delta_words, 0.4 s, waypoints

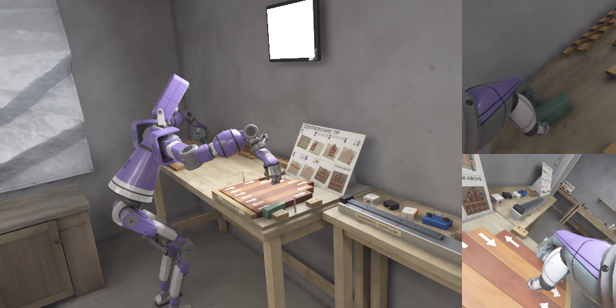R 125 577 1510, 0 100 0, 58 0 -81, 46, tips 15 16 125, 20 77 125, 4 77 125, -13 78 122. L -282 663 2758, 0 100 0, -92 0 -39, 39, tips 15 -19 124, 21 -74 125, 4 -74 125, -12 -74 122. Base. Camera 703, -3 28 96, 99 10 0

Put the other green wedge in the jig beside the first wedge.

R close 1t500499500i500500500m500500500r500499500 L right 0 close 25t501481497i500511498m500506499r500509499
